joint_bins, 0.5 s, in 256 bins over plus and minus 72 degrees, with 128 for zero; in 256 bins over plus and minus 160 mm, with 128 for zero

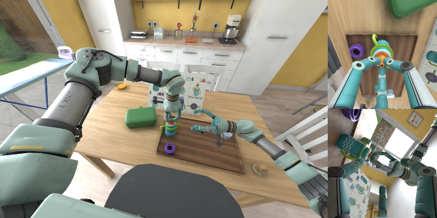R joints 46 42 -58 86 -47 66 68, 494 -68 173, -3 100 0, 0 0 100, 93, tips 0 -55 146, 47 27 147, -47 27 147. L joints 104 17 -114 91 -100 83 74, 516 61 144, 0 0 -100, 87 49 0, 7, tips 0 11 146, 11 -6 146, -10 -6 146. Torso joints 320. Base. Camera 107 16 610, 71 15 -69, 21 -98 0

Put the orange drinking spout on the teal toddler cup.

128 128 128 128 128 128 128 167 128 128 128 128 128 128 128 128 128 128 128 128 128 128 128 128 31 128 137 131 137 122 132 117 123 132 128 128 128 128
